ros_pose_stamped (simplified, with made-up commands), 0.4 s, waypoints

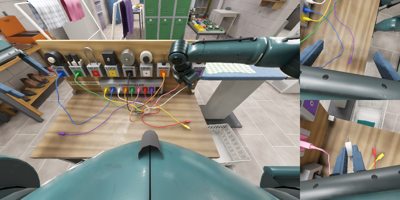R 491 -191 217, 23 -46 -86, -88 -47 2, 12. L 380 402 324, 0 -44 -90, -100 0 0, 110. Base. Head 0 49. Camera 107 0 542, 66 0 -75, 0 -100 0
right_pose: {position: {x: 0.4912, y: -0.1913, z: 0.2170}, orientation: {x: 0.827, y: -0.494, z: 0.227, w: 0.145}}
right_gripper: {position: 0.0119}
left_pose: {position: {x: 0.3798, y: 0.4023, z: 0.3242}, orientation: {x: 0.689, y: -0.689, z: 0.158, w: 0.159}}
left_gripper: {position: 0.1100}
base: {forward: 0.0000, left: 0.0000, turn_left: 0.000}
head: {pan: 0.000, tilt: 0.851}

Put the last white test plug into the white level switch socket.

right_pose: {position: {x: 0.5026, y: -0.1313, z: 0.2222}, orientation: {x: 0.888, y: -0.375, z: 0.243, w: 0.111}}
right_gripper: {position: 0.0000}
left_pose: {position: {x: 0.3798, y: 0.4022, z: 0.3243}, orientation: {x: 0.689, y: -0.689, z: 0.158, w: 0.159}}
base: {forward: 0.0002, left: 0.0001, turn_left: -0.001}
